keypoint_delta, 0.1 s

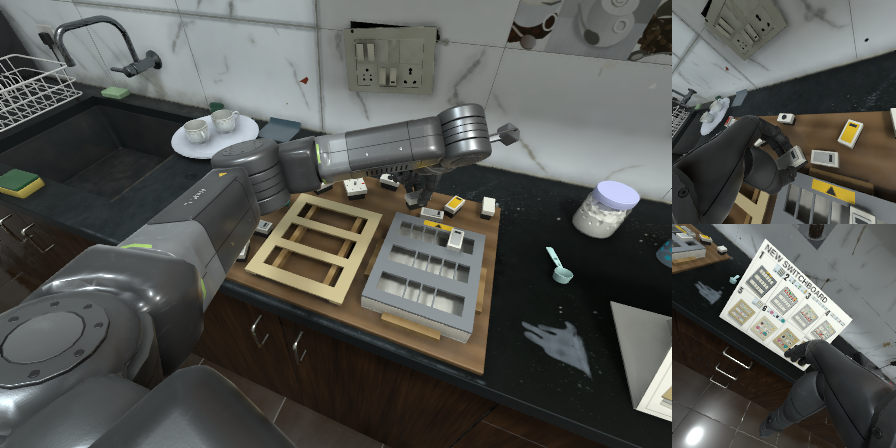R 552 317 -128, 0 100 0, 41 0 91, 96, tips 15 -12 123, 21 106 124, 4 106 125, -13 107 122, -28 104 102. L 159 439 513, 1 100 1, 28 1 -96, 19, tips 15 -28 124, 24 -62 125, 7 -62 126, -10 -42 56, -22 -42 51. Base. Head 38 44. Camera 542, -1 72 70, 100 2 0

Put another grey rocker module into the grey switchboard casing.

R500500500t500500500i500500500m500500500r500500500l500500500 L491502479502499518494499481t502479492i498511497m499512495r500500501l500500500 B500500500 E500500
